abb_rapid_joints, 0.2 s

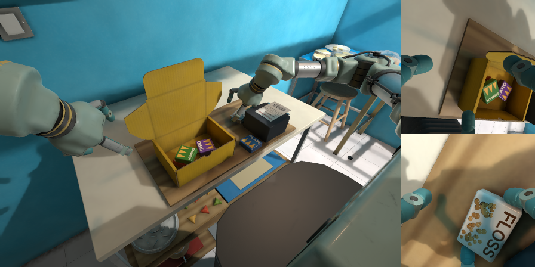R joints 78 54 -82 111 -145 88 28, 569 -270 41, 47 4 -88, -88 -8 -47, 87, tips 0 -52 147, 45 25 147, -45 25 147. L joints 96 62 -74 124 -120 90 4, 492 220 208, 47 -33 -82, 67 -47 57, 86, tips 0 51 147, 44 -25 147, -44 -25 147. Torso joints 289. Base. Camera 110 213 503, 62 -40 -67, -56 -83 -3
T_ROB_R: MoveAbsJ [78.4,53.9,-81.9,110.6,-145.0,87.8,28.5], vmax, fine, tool0;
T_ROB_R: g_MoveTo 87.0;
T_ROB_R: Set_thumb [0.0,-51.7,146.8];
T_ROB_R: Set_index [44.9,25.3,146.8];
T_ROB_R: Set_middle [-44.8,25.0,146.7];
T_ROB_L: MoveAbsJ [95.5,61.8,-73.8,124.3,-119.6,89.5,3.7], vmax, fine, tool0;
T_ROB_L: g_MoveTo 85.9;
T_ROB_L: Set_thumb [0.0,50.5,146.7];
T_ROB_L: Set_index [44.3,-25.4,146.8];
T_ROB_L: Set_middle [-44.4,-25.4,146.9];
Set_torso [288.8];
Set_base [0.0,0.0,0.0];

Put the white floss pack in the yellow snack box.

T_ROB_R: MoveAbsJ [78.8,53.8,-81.9,110.4,-144.8,88.1,28.2], vmax, fine, tool0;
T_ROB_R: g_MoveTo 66.4;
T_ROB_R: Set_thumb [0.0,-42.7,145.8];
T_ROB_R: Set_index [33.9,19.3,145.8];
T_ROB_R: Set_middle [-32.8,19.0,145.7];
T_ROB_L: g_MoveTo 86.1;
T_ROB_L: Set_thumb [0.0,50.1,147.0];
T_ROB_L: Set_index [44.7,-25.7,146.7];
T_ROB_L: Set_middle [-43.9,-25.1,147.1];
